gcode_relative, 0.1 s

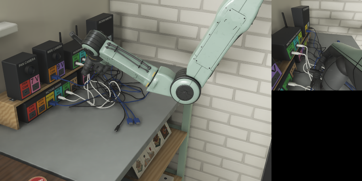R 667 -34 136, 53 -3 -85, -15 -99 -5, 0, tips 22 42 129, 25 66 131, 8 54 76, -14 52 67. Base. Camera -47 1004 707, 39 -80 -46, -90 -45 2

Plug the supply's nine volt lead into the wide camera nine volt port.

G91 G1 X15.2 Y8.0 Z-3.2 A0.0 B-0.1 C1.6 S0.0
